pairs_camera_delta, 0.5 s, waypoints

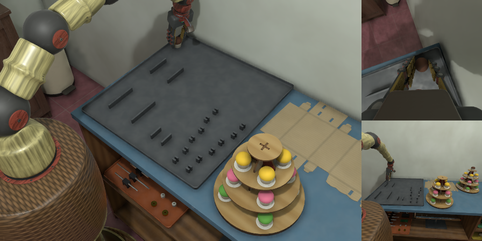R -16 -342 1744, -10 42 90, 86 -42 29, 40. Base. Camera 1899, -7 -67 -74

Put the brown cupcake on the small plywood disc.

position x=+40 y=+55 z=-144 rotation rx=+0.7 ry=+5.9 rz=+6.8 grip=-1 | base forward=+0 left=+0 turn_left=+0.0
